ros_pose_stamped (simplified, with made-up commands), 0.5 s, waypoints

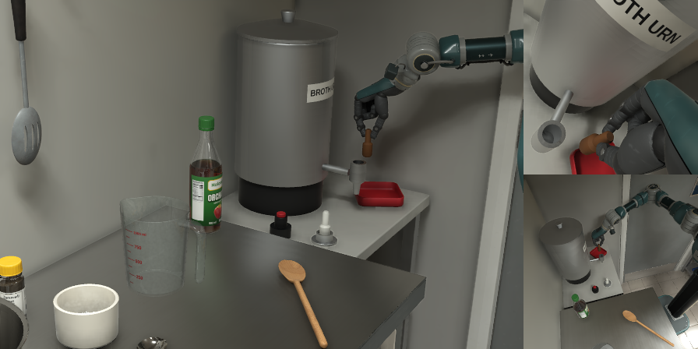R 508 -433 193, 1 1 -100, 98 -20 0, 1, tips 15 35 124, 17 58 125, 6 45 63, -10 42 57, -22 41 51. Base. Camera -52 1382 776, 39 -85 -35, -91 -42 3
pose: {position: {x: 0.5081, y: -0.4330, z: 0.1932}, orientation: {x: -0.774, y: -0.633, z: -0.005, w: 0.001}}
gripper: {position: 0.0009}
thumb: {thumb_x: 0.0151, thumb_y: 0.0354, thumb_z: 0.1236}
index: {index_x: 0.0165, index_y: 0.0577, index_z: 0.1248}
middle: {middle_x: 0.0063, middle_y: 0.0450, middle_z: 0.0628}
ring: {ring_x: -0.0100, ring_y: 0.0415, ring_z: 0.0567}
little: {little_x: -0.0216, little_y: 0.0410, little_z: 0.0511}
base: {forward: 0.0000, left: 0.0000, turn_left: 0.000}

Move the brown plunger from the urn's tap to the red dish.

pose: {position: {x: 0.5035, y: -0.5144, z: 0.1119}, orientation: {x: -0.808, y: -0.589, z: -0.004, w: 0.001}}
gripper: {position: 0.0000}
thumb: {thumb_x: 0.0191, thumb_y: 0.0604, thumb_z: 0.1126}
index: {index_x: 0.0207, index_y: 0.0326, index_z: 0.1127}
middle: {middle_x: 0.0063, middle_y: 0.0454, middle_z: 0.0624}
ring: {ring_x: -0.0100, ring_y: 0.0428, ring_z: 0.0559}
little: {little_x: -0.0213, little_y: 0.0414, little_z: 0.0506}
base: {forward: 0.0000, left: -0.0001, turn_left: 0.000}
